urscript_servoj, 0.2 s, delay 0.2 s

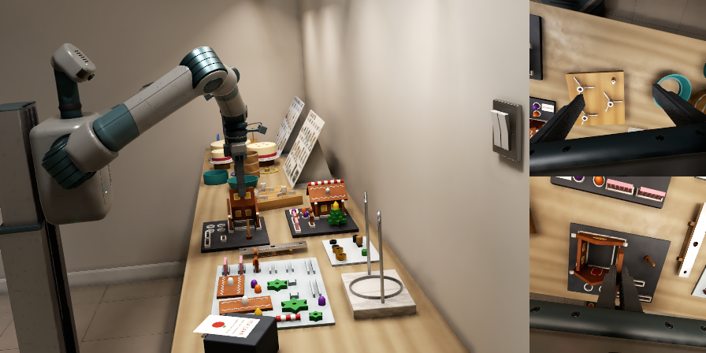R joints 122 5 -121 101 -60 61 80, 537 39 144, 0 -1 -100, -2 -100 1, 7. L joints 115 65 -101 101 -78 99 -128, 553 451 225, 0 0 -100, -28 96 0, 128. Torso joints 608. Base. Camera 411 -1873 643, 10 97 -23, 99 -13 -8
servoj([2.1225, 0.0943, -2.1135, 1.7548, -1.0434, 1.0682, 1.3885]) # right
rq_move(240) # right
servoj([2.0058, 1.1413, -1.7646, 1.7614, -1.3560, 1.7341, -2.2395]) # left
rq_move(0) # left
set_torso([0.608])
set_base([0.000, 0.000, 0.0000])

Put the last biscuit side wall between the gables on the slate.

servoj([2.1186, 0.0802, -2.1177, 1.7509, -1.0452, 1.0530, 1.4244]) # right
set_base([0.000, 0.000, 0.0006])
